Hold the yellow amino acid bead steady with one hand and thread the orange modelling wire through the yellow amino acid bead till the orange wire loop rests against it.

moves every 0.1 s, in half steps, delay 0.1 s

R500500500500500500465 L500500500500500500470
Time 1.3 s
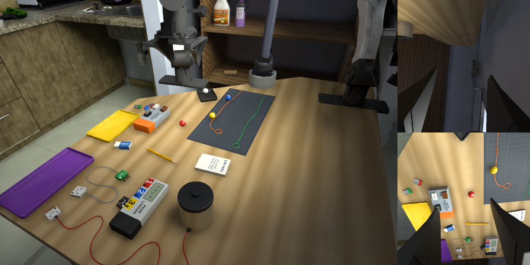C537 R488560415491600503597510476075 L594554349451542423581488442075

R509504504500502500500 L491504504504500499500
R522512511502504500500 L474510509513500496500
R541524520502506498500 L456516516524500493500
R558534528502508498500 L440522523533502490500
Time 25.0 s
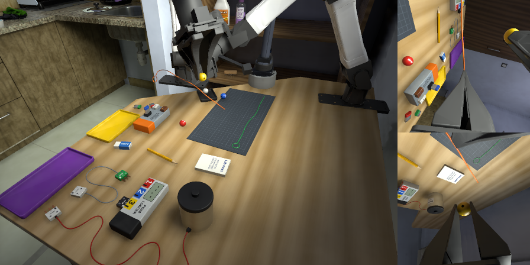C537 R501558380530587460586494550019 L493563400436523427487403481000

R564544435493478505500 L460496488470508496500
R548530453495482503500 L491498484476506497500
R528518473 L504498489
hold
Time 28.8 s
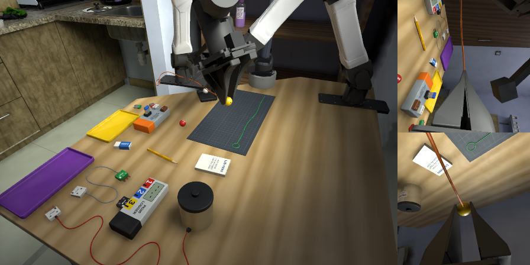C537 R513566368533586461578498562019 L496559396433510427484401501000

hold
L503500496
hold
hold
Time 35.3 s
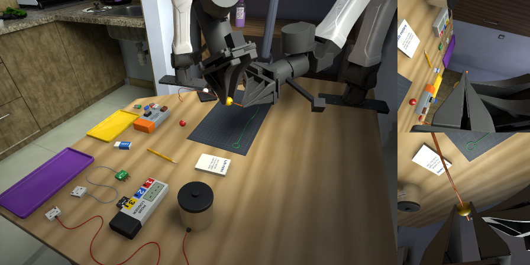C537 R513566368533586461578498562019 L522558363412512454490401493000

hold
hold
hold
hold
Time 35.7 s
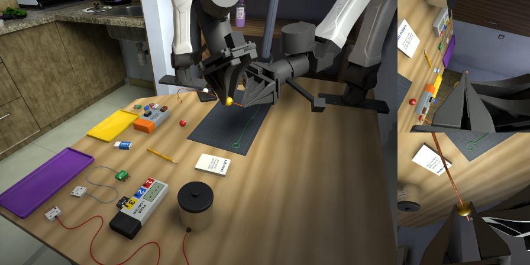C537 R513566368533586461578498562019 L522559363412512454490401492000

hold
hold
hold
hold
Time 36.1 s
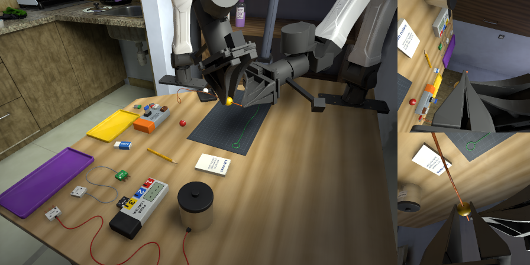C537 R513566368533586461578498562019 L522559363412512454490401492000

hold
hold
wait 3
L500500500500500500520
hold
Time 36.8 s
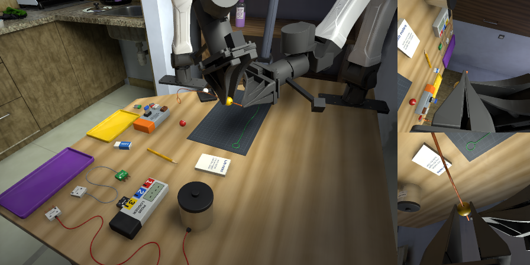C537 R513566368533586461578498562019 L522559363412512454490401493000

hold
hold
L494498501
L481496502
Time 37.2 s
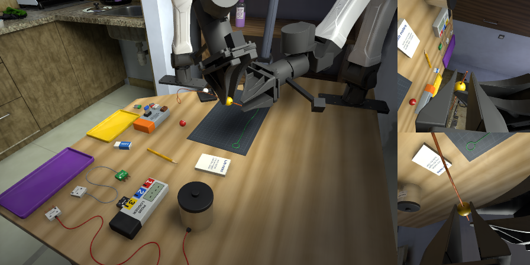C537 R513566368533586461578498562019 L522559363412512454490401493020

L475496501
L481498502
hold
hold
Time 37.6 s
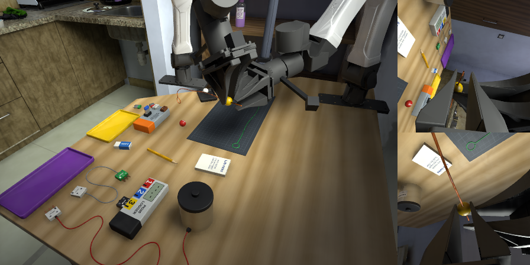C537 R513566368533586461578498562019 L518558364412512454490401493020

L500502500500500500480
hold
hold
hold
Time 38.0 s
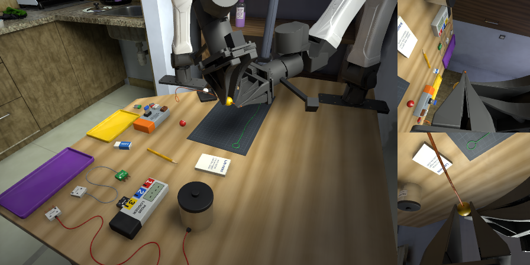C537 R513566367533586461578498562019 L518559364412513454490401493000

hold
hold
hold
hold
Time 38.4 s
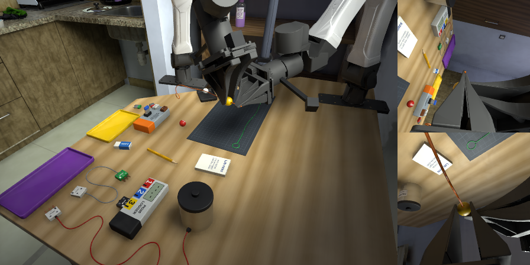C537 R513566367533586461578498562019 L518558364412513454490401493000

hold
hold
hold
hold
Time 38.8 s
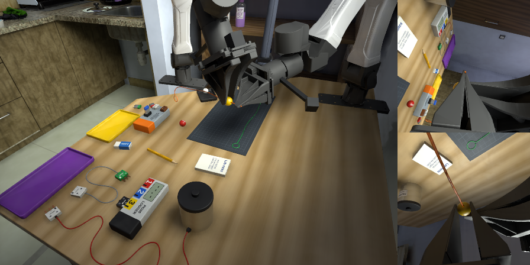C537 R513566367533586461578498562019 L518558364412513454490401493000

hold
hold
R500502502500500502509
hold
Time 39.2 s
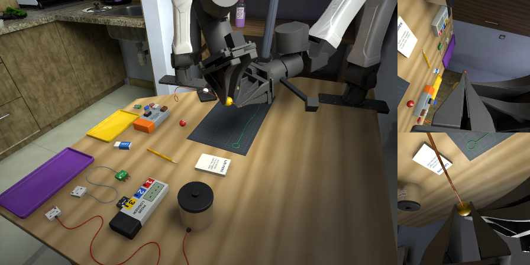C537 R513566367533586461578498562019 L518558364412513454490401493000

hold
hold
hold
L506494491
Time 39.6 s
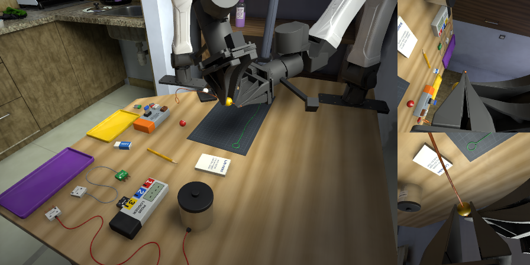C537 R513566368533586461578499562019 L518558364412513454490401493000

L516496483
L524496472
L530496463
L533498460
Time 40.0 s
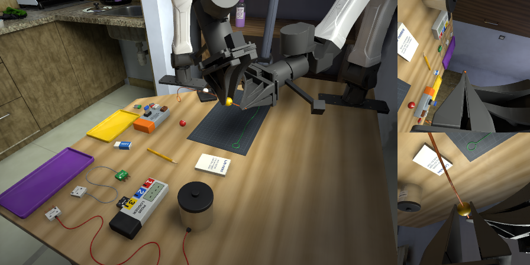C537 R513566368533586461578499562019 L522558360412513454490401493000

L535500460
L535500458
L535498458
L535498458
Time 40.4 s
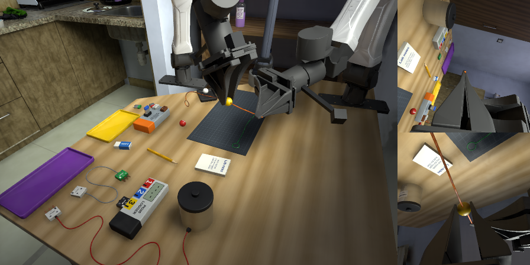C537 R513566368533586461578498562019 L528559352412512454490401493000

L537498458
L535496458
L535494456
L536494454
